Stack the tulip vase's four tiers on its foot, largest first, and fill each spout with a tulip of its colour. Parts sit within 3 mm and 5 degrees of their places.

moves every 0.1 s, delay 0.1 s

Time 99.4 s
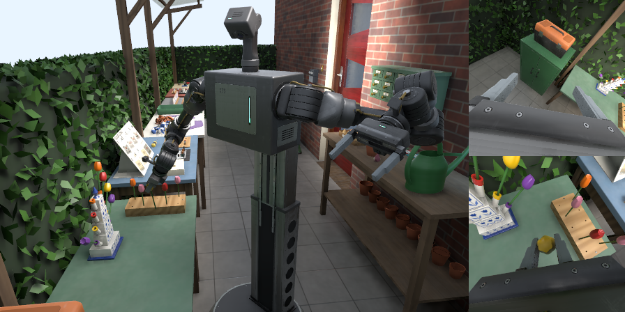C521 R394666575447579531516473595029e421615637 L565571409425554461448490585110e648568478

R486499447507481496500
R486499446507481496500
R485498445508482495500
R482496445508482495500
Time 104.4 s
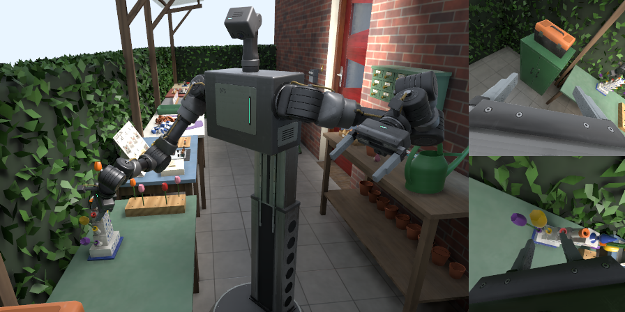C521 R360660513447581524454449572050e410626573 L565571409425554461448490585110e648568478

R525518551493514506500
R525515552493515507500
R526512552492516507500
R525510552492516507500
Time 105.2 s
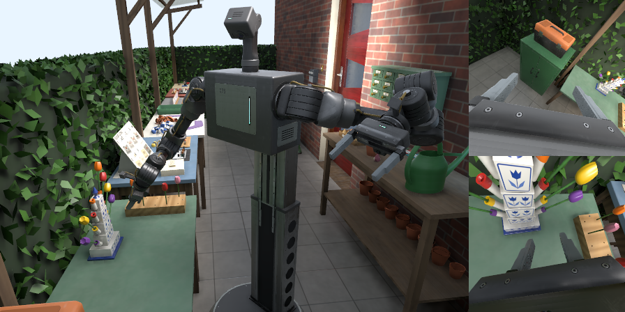C521 R379671554444578529497463593050e416624616 L565571409425554461448490585110e648568478

R525504553492518507500
R525504553492518506500
R525504553492518506500
R525504552493518506500
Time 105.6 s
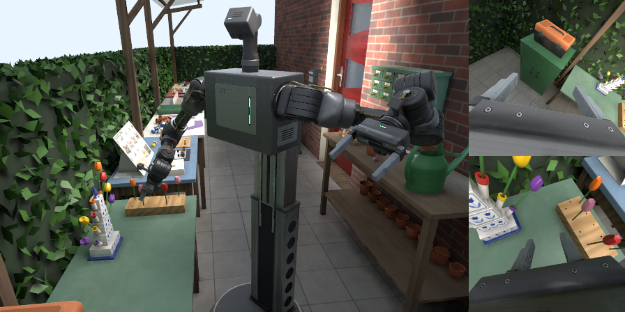C521 R389673576445576534523474594050e416614633 L565571409425554461448490585110e648568478

R524504551493518506500
R524504550493518506500
R524503550492518506500
R522506548493518505500
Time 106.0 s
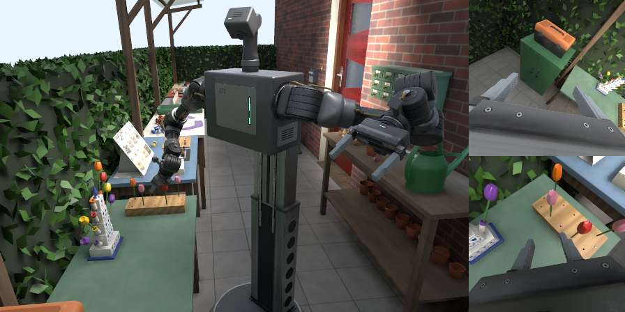C521 R398674596448576539547487588050e416602646 L565571409425554461448490585110e648568478

R519510548493517505500
R511518541495514504500
R500525531497508502500
R492529519499504501500
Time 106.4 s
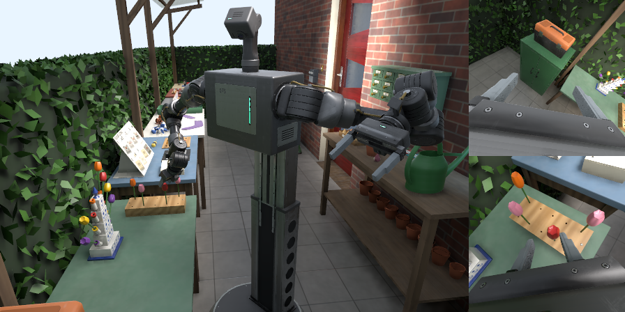C521 R405678615452577543565499576050e415591653 L565571409425554461448490585110e648568478

R490527513
R492519508
hold
R499502501
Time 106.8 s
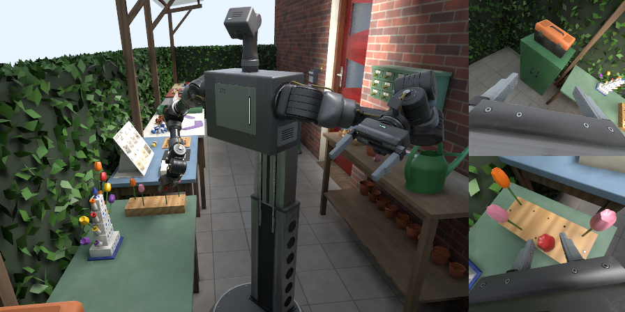C521 R401689621453576544568500573050e417593653 L565571409425554461448490585110e648568478

hold
hold
R500500500500500500460
R500500500500500500460
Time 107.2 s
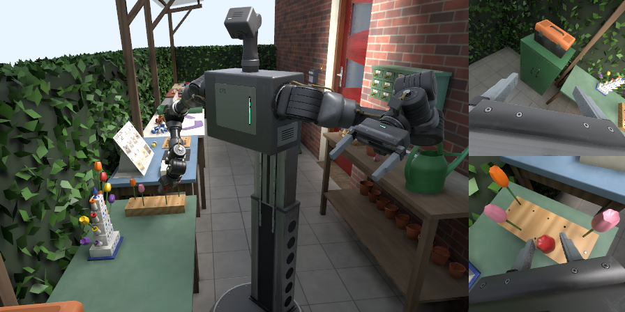C521 R401689621453576544568500573050e417593653 L565571409425554461448490585110e648568478

R500500500500500500460
R500500500500500500464
hold
hold
R500497500
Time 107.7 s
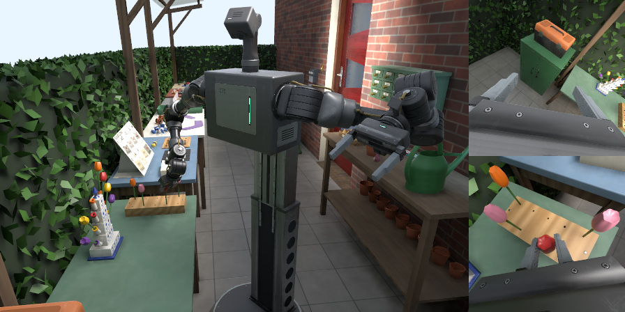C521 R401689621453576544568500573029e417593653 L565571409425554461448490585110e648568478

R500485500
R500472499
R499460498500499499500
R497456494500497499500e491473508
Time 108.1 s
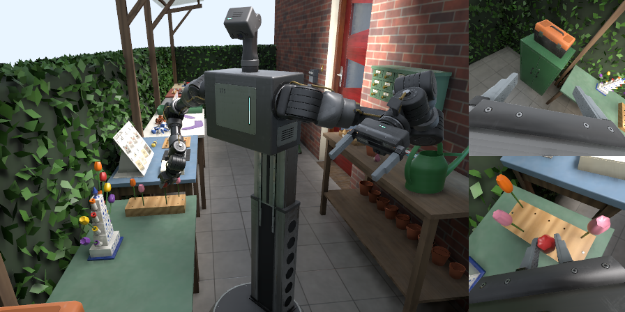C521 R401682621453577544568500573029e417590655 L565571409425554461448490585110e648568478

R490464485501492498500
R483477475502486498500
R479489466502482496500
R479493461502480496500
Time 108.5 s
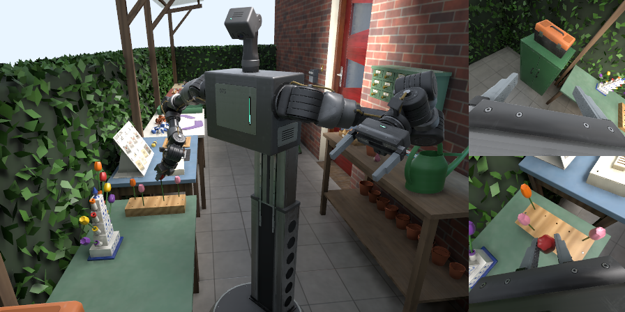C521 R397670614450577539558497582029e414583656 L565571409425554461448490585110e648568478

R480494458502480495500
R480492455503480496500
R482490452504480496500
R483488448504480497500
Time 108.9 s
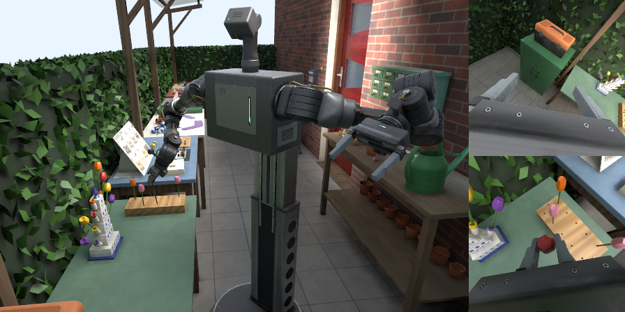C521 R390667597446580527533490594029e415591653 L565571409425554461448490585110e648568478

R485485446505480496500
R486483444505480496500
R489482443506481497500
R490481443506482498500
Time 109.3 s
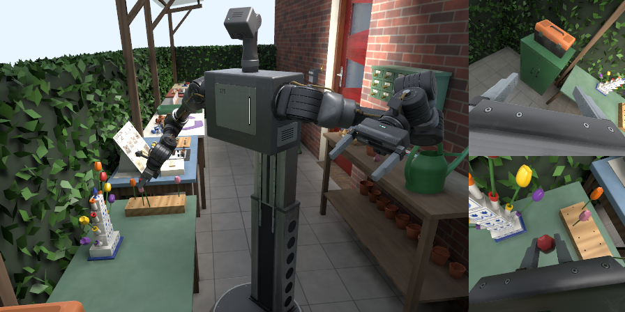C521 R384661576444581518507482598029e417605644 L565571409425554461448490585110e648568478

R490480443507483498500
R489479443506484498500
R486478444506486499500
R483478445506487499500
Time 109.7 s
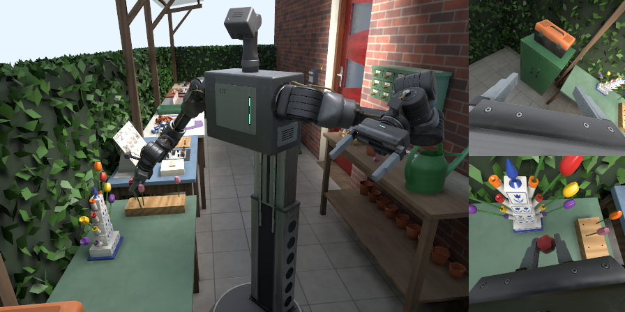C521 R381653553442581513484474595029e415618626 L565571409425554461448490585110e648568478

R479479447506488499500
R475479449505489500500e484506445
R470479452505491500500e483500448
R466479454504493501500
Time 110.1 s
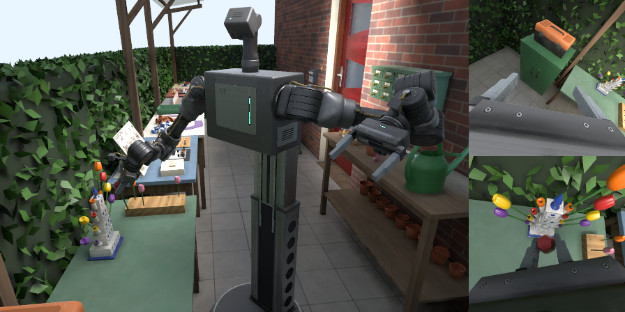C521 R373644532441580510469466589029e410624603 L565571409425554461448490585110e648568478

R463481458504495501500
R460482461503497501500
R459483465503498501500
R460487470502499502500
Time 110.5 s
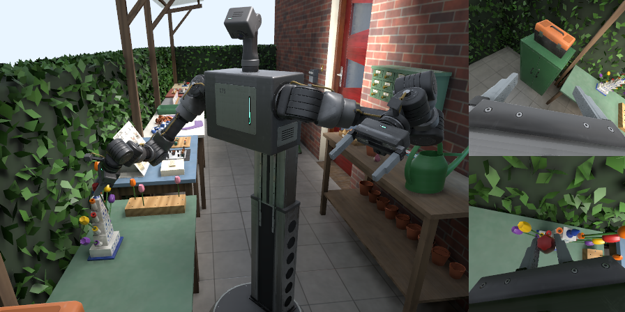C521 R358637515440579511464461585029e404622583 L565571409425554461448490585110e648568478

R469497482502499502500
R481505493
R492507500
R497503502
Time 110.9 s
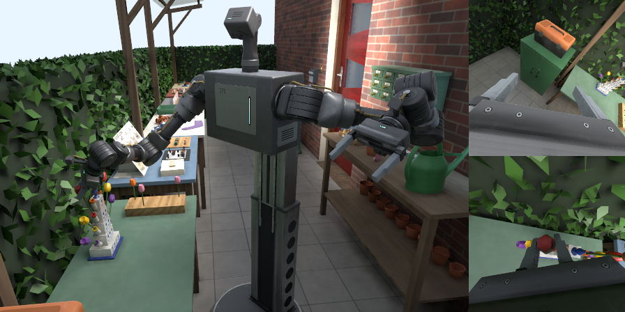C521 R348636508439578513464458583029e400618573 L565571409425554461448490585110e648568478

hold
hold
hold
R500503502
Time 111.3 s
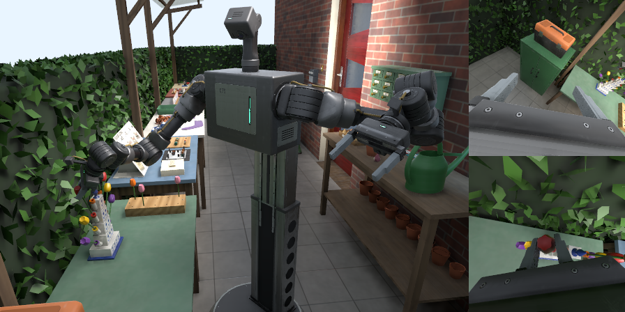C521 R348636508438578512464458583029e400618573 L565571409425554461448490585110e648568478

R500506505501500501500
R499508506
R499508505
R500509504
